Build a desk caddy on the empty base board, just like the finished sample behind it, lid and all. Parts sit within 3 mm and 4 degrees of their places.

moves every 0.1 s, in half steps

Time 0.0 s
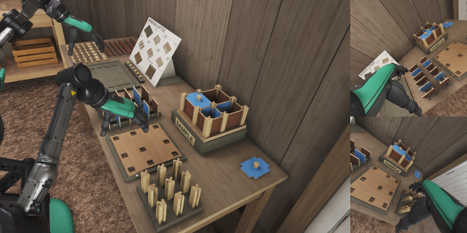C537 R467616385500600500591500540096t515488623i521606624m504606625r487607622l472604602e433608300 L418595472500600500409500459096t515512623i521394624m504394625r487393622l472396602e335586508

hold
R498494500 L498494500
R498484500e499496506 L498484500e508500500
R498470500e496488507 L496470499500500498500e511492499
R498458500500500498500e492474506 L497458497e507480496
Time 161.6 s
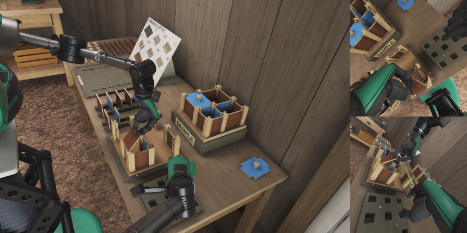C537 R507646366501594535501465594019t515523625i515571625m506543574r490541566l479539559e458578268 L474636405448581473428442463001t514462624i523445625m506446625r490457556l478458551e411588456

L490492494511500481500
L483490493515500474500
L478488490518500469500
L476488486519500467500
L474490485519500467500e487494518
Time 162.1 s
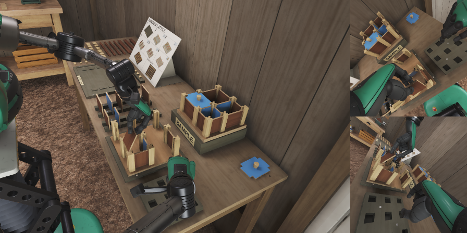C537 R507646366501594535501465594019t515523625i515571625m506543574r490541566l479539559e458578268 L471634403469594485417466457001t514462624i523445625m506446625r490457556l478458551e406588461

L472494484520500465500
L474498485520500465500
L478506485516500472500
L483512490512500479500
L491512495507500488500t500486495
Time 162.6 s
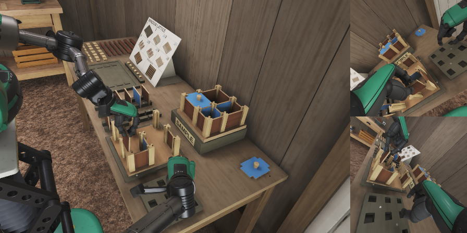C537 R507646365501594535501465594019t515523625i515571625m506543574r490541566l479539559e458578268 L466635400495600500411496454001t514462624i523445625m506446625r490457556l478458551e404588463

hold
L500500500
hold
hold
L498516499499502497500
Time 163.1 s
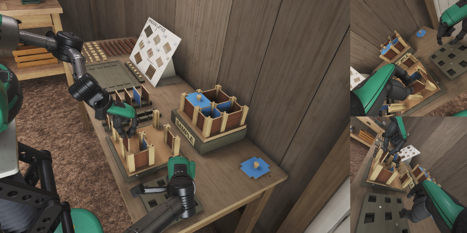C537 R507646366501594535501465594019t515523625i515571625m506543574r490541566l479539559e458578268 L466636400498600501411499454001t514462624i523445625m506446625r490457556l478458551e404589463

L497534501497504494500
L497552501
L500562500e490518497
L500560500e494516494
L500550500e494514494
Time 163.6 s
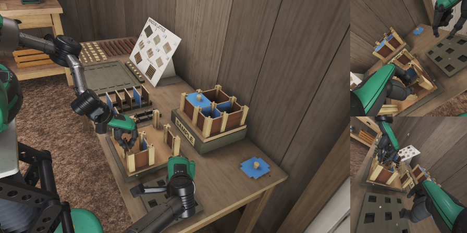C537 R507646366501594535501465594019t515523625i515571625m506543574r490541566l479539559e458578268 L465650400500600500410500456001t514462624i523445625m506446625r490457556l478458551e401593463

L500534500e496512495
L500522500t500489497i499506498m500506498
Lt500496499i500502499m500502499
Lt500501500i500499500m500499500
Li500498500m500498500
Lt500501500i500498500m500498500
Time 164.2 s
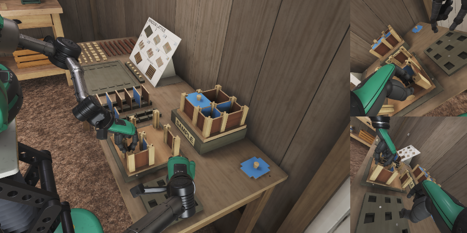C537 R507646366501594535501465594019t515523625i515571625m506543574r490541566l479539559e458578268 L466654400500600500410500456005t514464625i524443626m506444626r490457556l478458551e400595463

Lt500502500i500498500m500498500
Lt500506500i500495500m500494500r500501501l500501501
Li500494500m500494500r500500503
Lt501504500r500501504l500501504
Lr500502507l501501503
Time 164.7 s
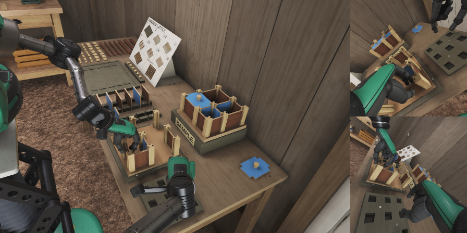C537 R507646366501594535501465594019t515523625i515571625m506543574r490541566l479539559e458578268 L466654400500600500410500456017t514469625i524437625m506437626r490458559l478460553e400595463

Ll501501506
Lr500500503
Lr500500502l501501504
L500492500r500500502l500500502
L500482500
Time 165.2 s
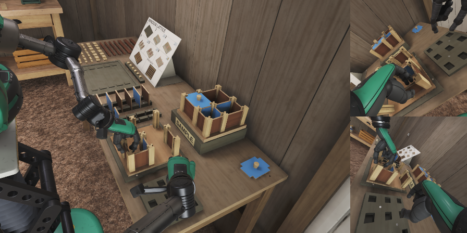C537 R507646366501594535501465594019t515523625i515571625m506543574r490541566l479539559e458578268 L466653400500600500410500456018t515470625i524437625m506437626r490459565l478461559e400595463

L500464500r500501501l500500501
L498450503
L492448523
L482460547e474472541
L473478572500498500500e453470554
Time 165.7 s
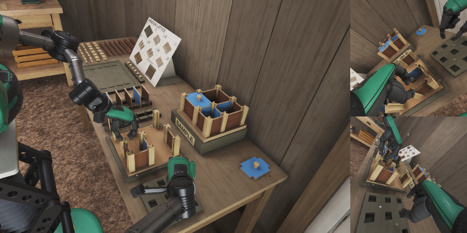C537 R507646365501594535501465594019t515523625i515571625m506543574r490541566l479539559e458578268 L463642406501600500410500456018t515470625i524437625m506437626r490460566l478461560e398590468

L465490589
L463498596
L462500598502498501500
L463502596e413468547
L463500596e410462541
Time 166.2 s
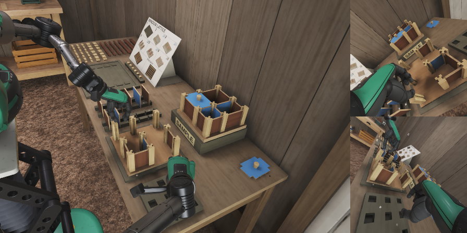C537 R507646366501594535501465594019t515523625i515571625m506543574r490541566l479539559e458578268 L454642431500600500411501454018t515470625i524437625m506437626r490460566l478461560e378583482

L465500597
L465502597499498502500
L465508593
L467516585
L476528562
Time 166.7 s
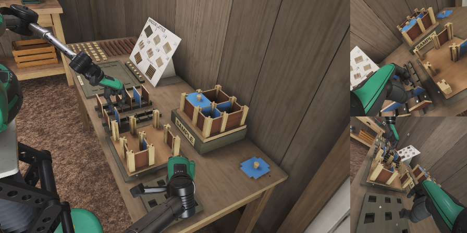C537 R507646366501594535501465594019t515523625i515571625m506543574r490541566l479539559e458578268 L445644455500600500412500453018t515470625i524437625m506437626r490460566l478461560e355575488

L484538539502498501500
L495534518
L499522506
hold
L500502500
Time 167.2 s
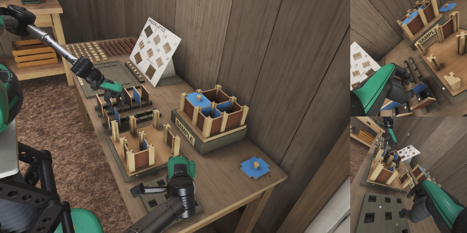C537 R507646366501594535501465594019t515523625i515571625m506543574r490541566l479539559e458578268 L444650458499600501412500453018t515470625i524437625m506437626r490460566l478461560e352576488

hold
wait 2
L500512500
L500522500
L500528500e507506500
L500526500e507504500
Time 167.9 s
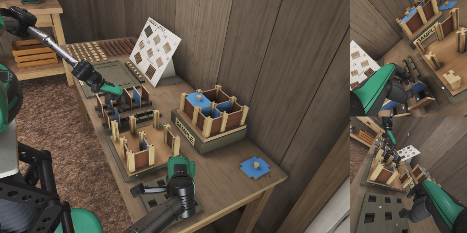C537 R507646366501594535501465594019t515523625i515571625m506543574r490541566l479539559e458578268 L444654458499600501412499453018t515470625i524437625m506437626r490460566l478461560e353577488

L500518500501498498500
L500510500
L500504500
hold
hold
Lt500496500i500503500m500504500
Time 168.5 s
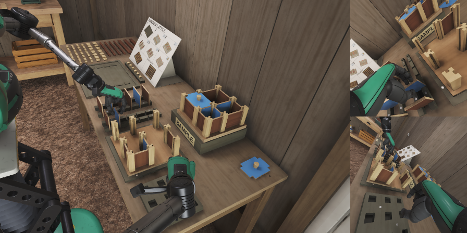C537 R507646366501594535501465594019t515523625i515571625m506543574r490541566l479539559e458578268 L444657458500600501412500452018t515470625i524437625m506437626r490460566l478461560e353578487

Lt500494500i500505500m500506500
Li500506500m500506500
Lt500495500i500506500m500506500
Lt500495500i500506500m500506500
Lt500495500i500506500m500506499
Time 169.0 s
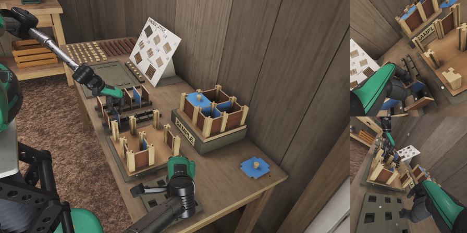C537 R507646366501594535501465594019t515523625i515571625m506543574r490541566l479539559e458578268 L444657458500600501412500452004t515463625i524444626m506445626r490460566l478461560e353578487

Lt500496498i499502499m500503498
Lt501490496i499503498m499504497r500500499l501500498
Lt502484494i498505497m499506496r500500497l501500497
Lt502484494i499506497m499507496
Lr500500497l501500497
